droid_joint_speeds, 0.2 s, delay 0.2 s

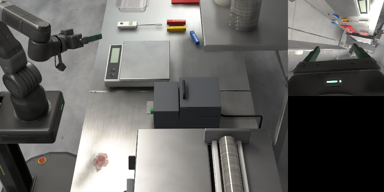R joints 33 -13 111 73 80 63, 355 38 350, 63 72 -30, -77 52 -37, 110. Torso joints 488. Camera 670 -1270 1303, -6 72 -70, 100 4 -5

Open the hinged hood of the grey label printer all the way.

[-0.17, 0.44, -0.22, -0.05, -0.57, -0.59, 0.55, 0.000]
